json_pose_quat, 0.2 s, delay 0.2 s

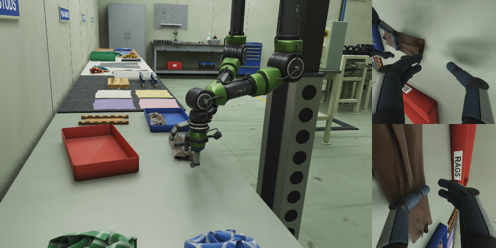R 389 2 863, 83 0 -55, 55 0 83, 16, tips 0 -17 146, 12 17 147, -12 16 146. L 369 202 874, 0 -59 -81, 0 81 -59, 50, tips 0 34 145, 12 -33 147, -12 -33 147. Base. Camera 637 1257 1316, -22 -93 -29, -98 21 4
{"right": {"position": [0.389, 0.002, 0.863], "rotation": [0.335, 0.624, 0.622, 0.335], "gripper": 0.016, "thumb": [0.000, -0.017, 0.146], "index": [0.012, 0.017, 0.147], "middle": [-0.012, 0.016, 0.146]}, "left": {"position": [0.369, 0.202, 0.874], "rotation": [0.001, -0.001, -0.951, 0.310], "gripper": 0.050, "thumb": [0.000, 0.034, 0.145], "index": [0.012, -0.033, 0.147], "middle": [-0.012, -0.033, 0.147]}, "base": [0.000, 0.000, 0.000]}

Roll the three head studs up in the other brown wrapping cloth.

{"right": {"position": [0.374, 0.000, 0.860], "rotation": [0.337, 0.622, 0.622, 0.336], "gripper": 0.022, "thumb": [0.000, -0.023, 0.147], "index": [0.012, 0.017, 0.146]}}
